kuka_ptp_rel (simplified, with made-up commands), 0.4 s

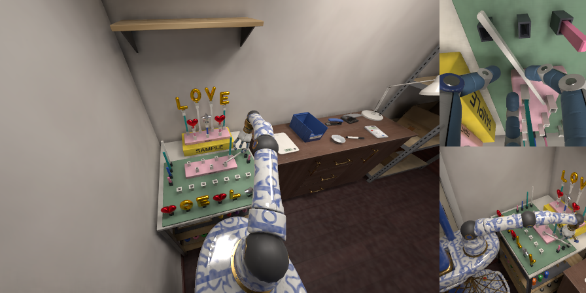R joints 26 74 19 36 -5 77 -164, 663 -171 93, -2 24 -97, -82 55 15, 36, tips 0 -26 147, 22 13 147, -23 13 146. Torso joints 587. Base. Head -14 45. Camera 19 131 814, 68 -17 -71, -24 -97 0

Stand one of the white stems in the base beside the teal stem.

PTP_REL {A1 -0.50, A2 2.53, A3 -0.36, A4 -0.50, A5 -0.49, A6 -2.11, A7 -0.14}
GRIP(11.9)
SET_thumb({thumb_x 0.0, thumb_y 11.6, thumb_z -4.0})
SET_index({index_x -13.8, index_y -8.0, index_z -6.3})
SET_middle({middle_x 14.7, middle_y -7.9, middle_z -6.1})
